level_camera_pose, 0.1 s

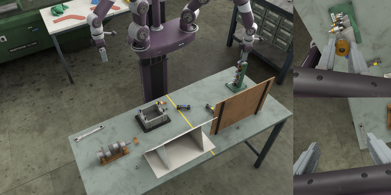R -322 862 1160, 0 100 0, 33 0 -94, 94. L 593 1090 1344, 0 100 0, -3 0 -100, 28. Base. Camera 1364, -5 73 68, 100 7 0
R420715540500600500533500406094 L648772586500600500497500400028 B500500500

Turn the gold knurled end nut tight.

R420715540500600501533500406094 L648772586500600500497500400038
